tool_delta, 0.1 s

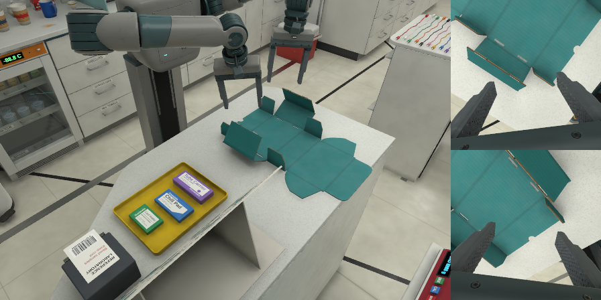R 44 571 857, 13 97 19, -99 12 10, 96. L 194 564 991, -8 99 -10, -100 -8 1, 96. Base. Camera 718, -1 67 74, 100 2 0

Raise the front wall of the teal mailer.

R457497528506479539500 L489521509504496539500 B500500500
